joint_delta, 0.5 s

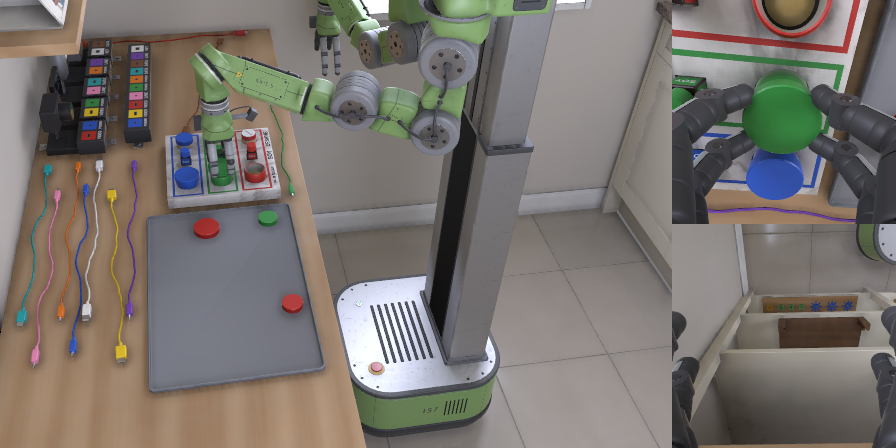R joints 73 -30 76 64 125 141 -37, 187 -543 -4, 0 0 -100, 0 100 0, 126, tips 18 -74 147, 18 74 147, -18 74 147, -18 -74 147. L joints -19 2 87 16 49 -133 -17, 532 38 74, -1 1 -100, -8 100 1, 36, tips 19 25 146, 18 -27 146, -18 -28 146, -18 26 146. Torso joints 713. Base. Camera 551 1483 1157, -15 -74 -66, -98 17 3

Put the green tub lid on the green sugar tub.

L500496496504498506492485t499476490i500535485m500535485r500467486 B500500500
